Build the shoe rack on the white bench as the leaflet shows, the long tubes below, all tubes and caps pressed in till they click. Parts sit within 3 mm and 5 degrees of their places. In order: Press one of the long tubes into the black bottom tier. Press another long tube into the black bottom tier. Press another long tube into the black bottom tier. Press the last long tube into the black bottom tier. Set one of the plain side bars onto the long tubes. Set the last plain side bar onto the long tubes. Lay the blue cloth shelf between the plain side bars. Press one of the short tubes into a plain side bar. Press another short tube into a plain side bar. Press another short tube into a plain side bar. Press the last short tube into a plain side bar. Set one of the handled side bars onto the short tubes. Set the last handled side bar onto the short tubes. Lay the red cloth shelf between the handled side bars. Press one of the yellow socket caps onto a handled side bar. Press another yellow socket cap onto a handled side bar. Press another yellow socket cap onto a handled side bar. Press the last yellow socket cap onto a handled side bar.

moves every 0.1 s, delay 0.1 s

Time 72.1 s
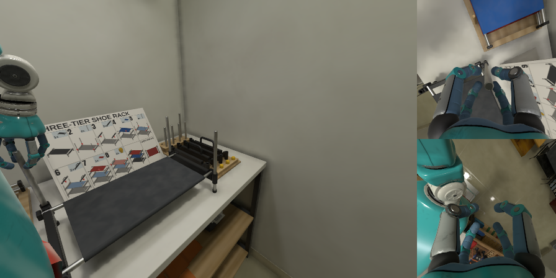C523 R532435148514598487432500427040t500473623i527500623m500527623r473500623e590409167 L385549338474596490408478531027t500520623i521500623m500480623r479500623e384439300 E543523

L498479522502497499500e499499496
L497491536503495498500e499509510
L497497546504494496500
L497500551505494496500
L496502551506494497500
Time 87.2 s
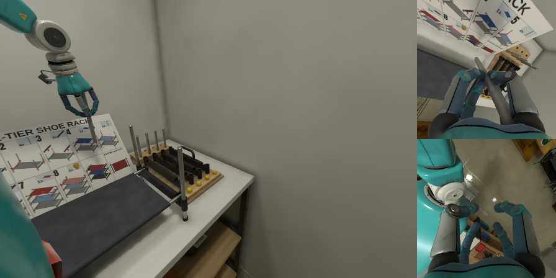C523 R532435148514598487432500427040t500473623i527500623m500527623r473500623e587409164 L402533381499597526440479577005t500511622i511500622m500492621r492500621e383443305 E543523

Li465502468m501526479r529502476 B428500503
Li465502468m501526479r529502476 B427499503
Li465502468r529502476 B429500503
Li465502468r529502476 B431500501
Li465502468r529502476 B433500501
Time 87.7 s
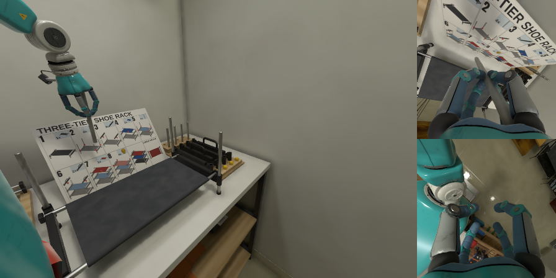C523 R532435148514598487432500427040t500473623i527500623m500527623r473500623e588409164 L402533381500597526440479577006t500511622i511500622m500492621r492500621e383443305 E543523

Li465502468m501526480r529502477 B435500502
Li465502468m501526480r529502477 B438500503
Lt500472476i465502468m501526480r529502476 B441500503
Li465502468m501526480r529503476 B445500503
Li465502468m501526480r528503476 B450500503
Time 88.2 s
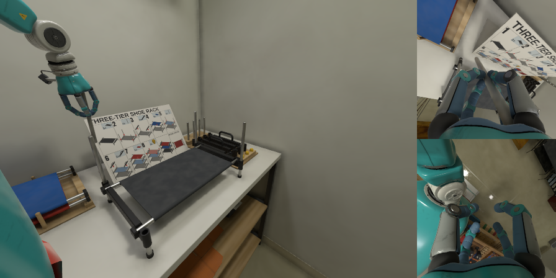C523 R532435148514598487432500427040t500473623i527500623m500527623r473500623e590409167 L402533381500597526440479577006t500511622i511500622m500492621r492500622e386443308 E543523

L501499501i465502468m501526480r529503476 B454500502
Li464502467m501526480r529503476 B459500501
Li464502467m501527480r529503476 B463500501
Lt500471476i464502467m501527480r529503476 B469500502
Li464502467m501527480r529503476 B475500501
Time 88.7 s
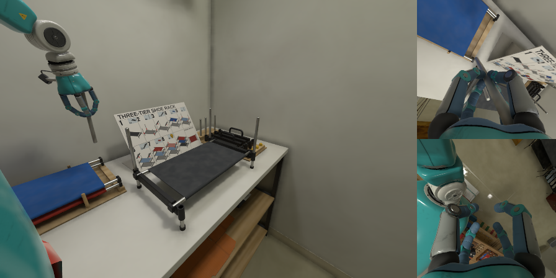C523 R532435148514598487432500427040t500473623i527500623m500527623r473500623e590409167 L402533381500597526440479577006t500511622i511500622m500492621r492500622e386443308 E543523

Li464502467r529503476 B480500501
Li464502467m501526480r529503476 B486500501
Li464502467m501526480r529503476 B492500501
Lt500472476i465502467m501526480r528503476
Li465502467m501526480r528503476
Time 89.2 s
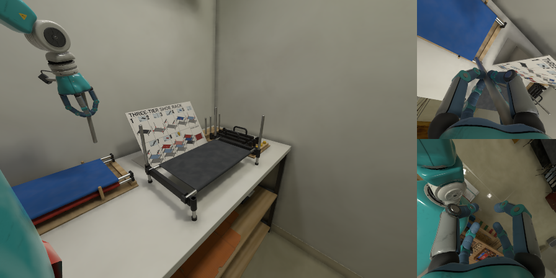C523 R532435148514598487432500427040t500473623i527500623m500527623r473500623e590409167 L402533381500597526440479577006t500511622i511500622m500492621r492500622e386443308 E543523

Li465502467m501526480r528503476
Li464502467m501526480r529503476
Li464502467m501526480r529503476
Li464502467m501527480r529503476
Lt500471475i464502467m501526480r529503476
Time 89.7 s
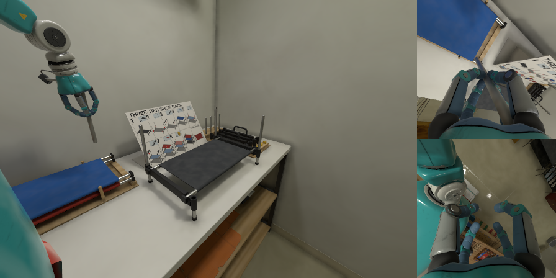C523 R532435148514598487432500427040t500473623i527500623m500527623r473500623e590409167 L402533381499597526440479577006t500511622i511500622m500492621r492500622e386443308 E543523

Li464502467m501526480r529503476
Li464502467m501526480r529503476
Li464502467m501526480r529503476
L504499499i464502467m501526480r529503476
L514501497500501500500i464502467m501526480r529503476
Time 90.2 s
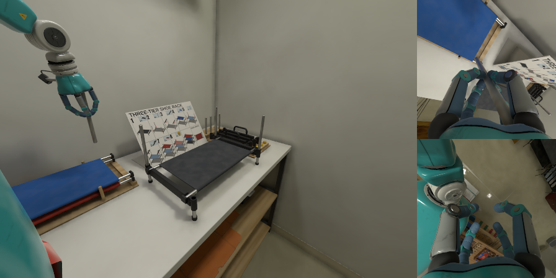C523 R532435148514598487432500427040t500473623i527500623m500527623r473500623e590409167 L402533381499597526440479577006t500511622i511500622m500492621r492500622e386443308 E543523

L526504495500502499500i464502467m501526480r529503476
L539507493500502499500i464502467m501526480r529503476
L547508491499503499500i464502467m501526480r529503476
L551508489499503499500i464502467m501526480r529503476
L550508489500503499500i464502467m501526481r529503477
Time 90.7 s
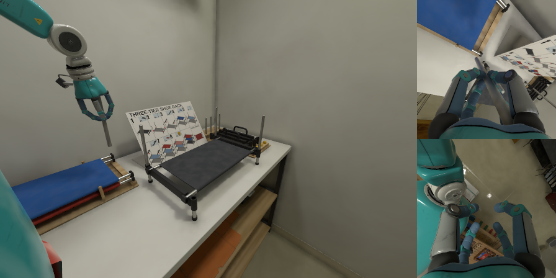C523 R532435148514598487432500427040t500473623i527500623m500527623r473500623e590409167 L418536378501597525443480580006t500511622i511500622m500492621r492500622e387445312 E543523

L550508488500503499500i464502467m501526481r529503477
L550508487500503498500i464502467m501526481r529503477
L549507486500503498500i464502467m501526481r529503477
L548507485500503499500i464502467m501526481r528503477
L548507483500503499500i464502467m501526481r528503477
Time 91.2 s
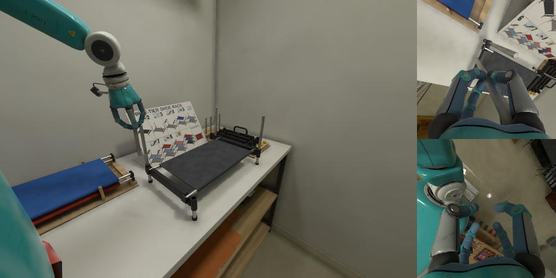C523 R532435148514598487432500427040t500473623i527500623m500527623r473500623e590409167 L448542370505597525448481583006t500511622i511500622m500492621r492500622e392457325 E543523

L547507480500503499500i464502467m501526481r528503477
L545506476500503499500i464502467m501526481r528503477
L544506473500503499500i464502467m501525481r528503477e522523521
L542506471500503499500i464502467m501525481r528503477
L541508469501503499500i464502467m501525481r528503477
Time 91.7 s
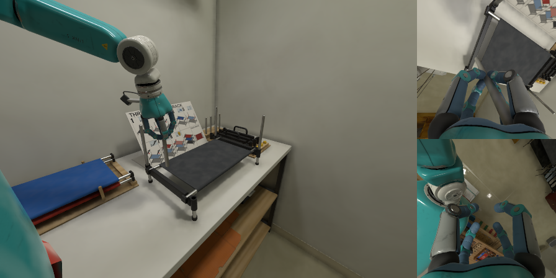C523 R532435148514598487432500427040t500473623i527500623m500527623r473500623e590409167 L471545360507597525452482586006t500511622i511500622m500492621r492500622e400468334 E543523

L539511468501503499500i464502467m501525481r528503477
L534513471i464502467m501525481r528503477
L525515478500502499500i464502467m501525481r528503477
L514514487i464502467m501525481r528503477
L505513494500501500500i464502467r528503477
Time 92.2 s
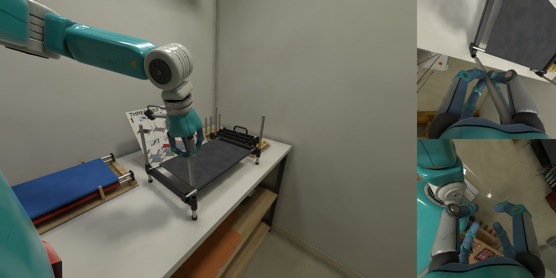C523 R532435148514598487432500427040t500473623i527500623m500527623r473500623e590409167 L491553344510596526456481588006t500511622i511500622m500492621r492500622e417485343 E543523

L501510498i464502467r528503477
L500505500i464502467m501525482r528503477
L500501500i464502467m501525482r528503477
Li464502467m501525482r528503477
Li464502467m501525482r528503477
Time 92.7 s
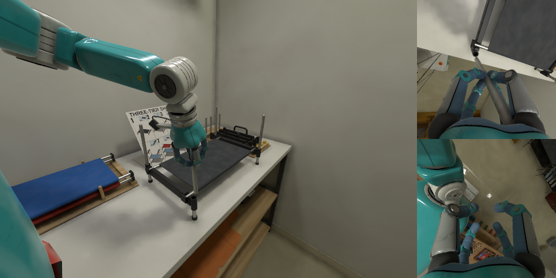C523 R532435148514598487432500427040t500473623i527500623m500527623r473500623e590409167 L492557343510596526456481588006t500511622i511500622m500492621r492500622e418487343 E543523

Li464502467m501525482r528503477
Li464502467m501525482r528503477
Li464502467m501525482r528503477
L499499500t500471474i464502467m501525482r528503477
L498502500501500501500i464502467m501525482r528503477
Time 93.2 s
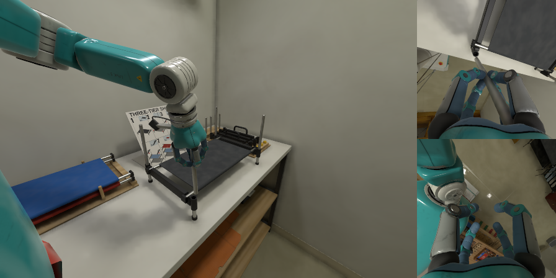C523 R532435148514598487432500427040t500473623i527500623m500527623r473500623e590409167 L492557343510596526456481588006t500511622i511500622m500492621r492500622e418487343 E543523

L497505501503500503500i464502466r528503477
L497507501i464502466m501526481r529503476
L498507500t500470474i464502466m501526481r529503476
L499507499500500501500i464502466m501526481r529503476
L499507499i464502466m501526481r529503476
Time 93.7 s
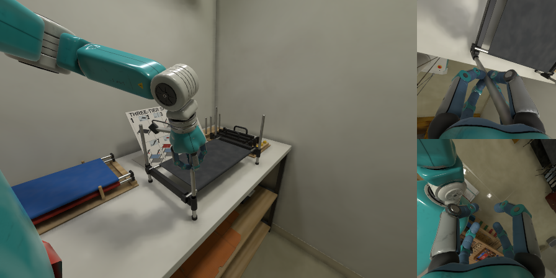C523 R532435148514598487432500427040t500473623i527500623m500527623r473500623e590409167 L491561343507596528457477587006t500511622i511500622m500492621r492500622e419490343 E543523

L500506500500500500500i464502465m501526481r529503476e502502500
L500504500i464502465m501526481r529503476e502500500
L500502500i464502465m501526481r529503476
Li464502465m501526481r529503476
Li464502465m501526481r529503476
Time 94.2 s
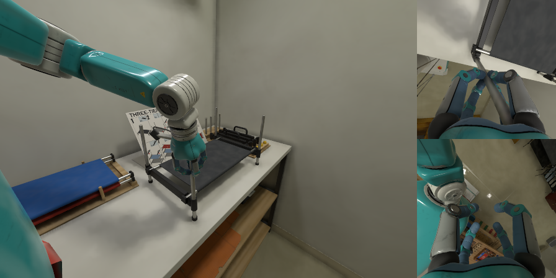C523 R532435148514598487432500427040t500473623i527500623m500527623r473500623e590409167 L491564344507596528457477587006t500511622i511500622m500492621r492500622e420491343 E543523

Li464502465m501526481r529503476
Li464502465m501526481r529503476
Li464502465m501526481r529503476
Li464502465m501526481r529503476
L500498499i464502465m501525481r529503476
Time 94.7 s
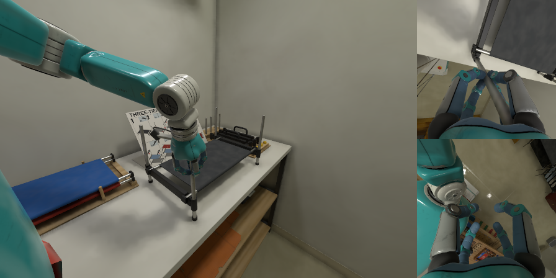C523 R532435148514598487432500427040t500473623i527500623m500527623r473500623e590409167 L491564344507596528457477587006t500511622i511500622m500492621r492500622e420491343 E543523

Li464502465m501525481r529503476
Lt500470473i464502465m501525481r529503476
Li464502465m501525481r529503476
Li464502465m501526481r529503476
L500500500i464502465m501526481r529503476
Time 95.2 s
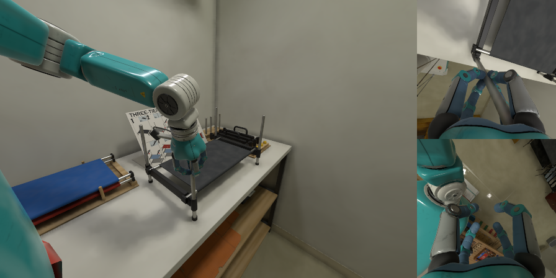C523 R532435148514598487432500427040t500473623i527500623m500527623r473500623e590409167 L491564343507596528457477587006t500511622i511500622m500492621r492500622e420491343 E543523

L500505500i464502465m501526481r529503476
L500509499i464502465m501526481r529503476
L500510499i464502465m501526481r529503476
L500510499i464502465m501526481r529503476
L499511499t500469471i462502462m501528479r531503473
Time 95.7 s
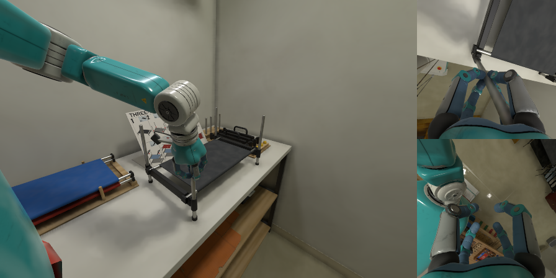C523 R532435148514598487432500427040t500473623i527500623m500527623r473500623e590409167 L491567343507596528457477587006t500511622i511500622m500492621r492500622e420494343 E543523

L499514500t500470474i460500460m500536461r537500459
Lt500467470i458500453m500538454r539500452
Lt500465467i457500449m500539451r540500449
Lt500465466i457500448m500539450r540500448
hold
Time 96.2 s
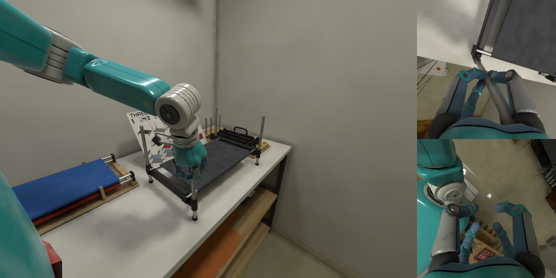C523 R532436148514598487432500427040t500473623i527500623m500527623r473500623e590409167 L492568344506595529457476587005t500511622i511500621m500492621r493500621e421495344 E543523

L499511500t500476482i467500472m500530473r531500472
L499506500t500495498i493500497m500506497r507500497
L499501500t500501500i501500500m500499500r499500500
L499498500t500502500i502500500m500497500r498500500
L499496500t500503499i503500500m500496500r497500499
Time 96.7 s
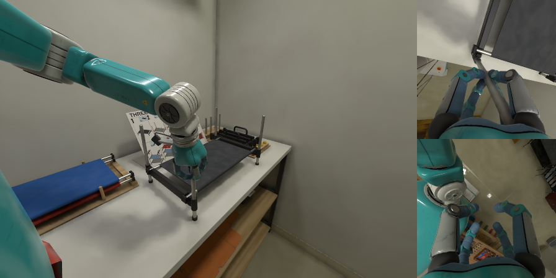C523 R532435148514598487432500427040t500473623i527500623m500527623r473500623e590409167 L491567343507596529457477587008t500513623i513500622m500492621r491500622e420494343 E543523

Lt500505500i505500500m500492501r492500500
Lt500506500i506500500m500491501r490500500
Lt500504501i505500501m500493502r492500502
Lm500495501
L500496500t500507500i508500501m500491501r492500501
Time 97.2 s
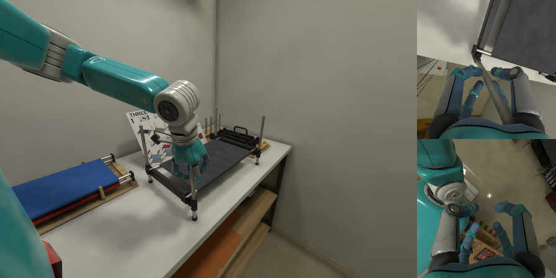C523 R532435148514598487432500427040t500473623i527500623m500527623r473500623e590409167 L491567343507596528457477587025t500520623i519500622m500482622r481500623e420494343 E543523

L500490500t500507500i508500500m500491500r492500500
L500481500m500493500
L500471499
L499461500t500501500e496476502
L499452500500499500500e496469502
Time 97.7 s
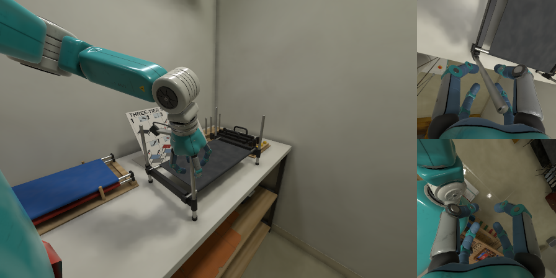C523 R532435148514598487432500427040t500473623i527500623m500527623r473500623e590409167 L491559343507596528457477587040t500527623i527500623m500473623r473500623e419489343 E543523

L498450502499496500500
L495456506498491501500
L489468513496487501500
L480485523496484500500
L473501530496483500500
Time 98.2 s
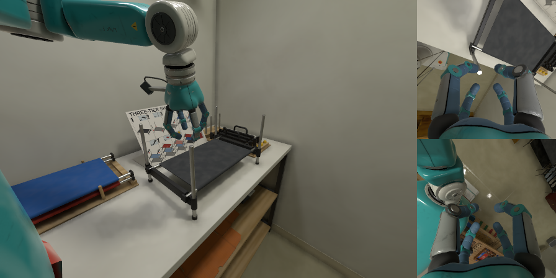C523 R532434148514598487432500427040t500473623i527500623m500527623r473500623e590409167 L489535346503597526447480582041t500528623i528500623m500473623r473500623e416474343 E543523

L472513531496483500500
L472521531495482500500
L473525530495482499500
L476525527496483499500
L480522522497486499500
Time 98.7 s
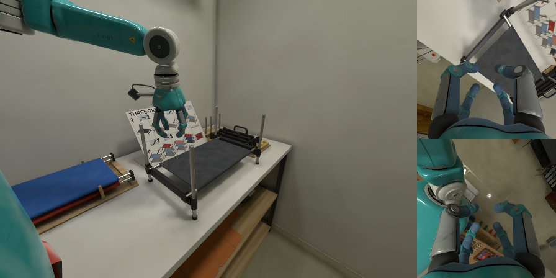C523 R532434148514598487432500427040t500473623i527500623m500527623r473500623e590409167 L474543363496599517422487561041t500528623i528500623m500473623r473500623e407473339 E543523

L486516515498490499500
L493507507
hold
hold
hold
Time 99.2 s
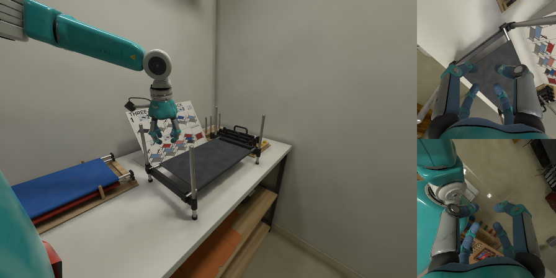C523 R532434148514598487432500427040t500473623i527500623m500527623r473500623e590409167 L468550370495599513414490549041t500528623i528500623m500473623r473500623e406475338 E543523

B501500500
B505500500
B512500499
B519500499
B526500499
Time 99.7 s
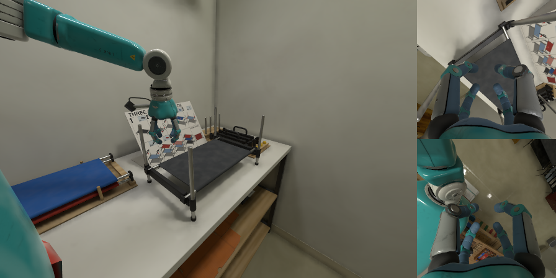C523 R532435148514598487432500427040t500473623i527500623m500527623r473500623e590409167 L468550370496599513414490549041t500528623i528500623m500473623r473500623e406475339 E543523

B533500499
B540500499
B546500499
B551500499
B556500499
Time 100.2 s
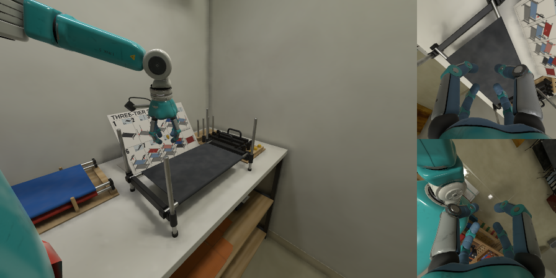C523 R532434148514598487432500427040t500473623i527500623m500527623r473500623e590409167 L468550370496599513414490549041t500528623i528500623m500473623r473500623e406475339 E543523

B560500499
B564500499
B567500499
B569500498
B571499498
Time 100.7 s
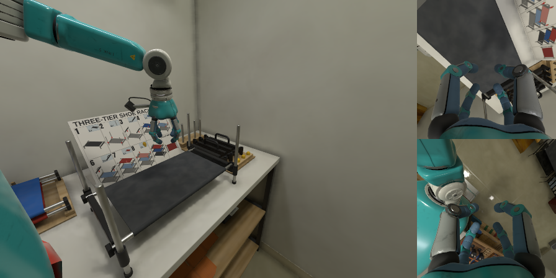C523 R532434148514598487432500427040t500473623i527500623m500527623r473500623e592409170 L468550370495599513414490549041t500528623i528500623m500473623r473500623e408475341 E543523

B572499498
B572499500
B570500501
B569500501
B567500501
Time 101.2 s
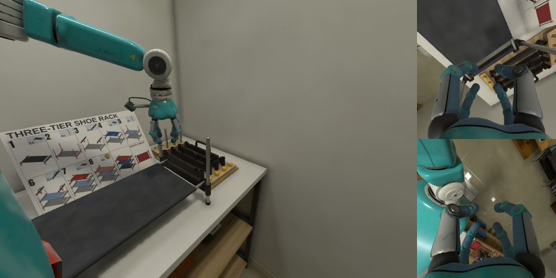C523 R532434148514598487432500427040t500473623i527500623m500527623r473500623e592409169 L468550370495599513414490549041t500528623i528500623m500473623r473500623e408475341 E543523

B563500501
B559500501
B555500501
B551500501
B545500501
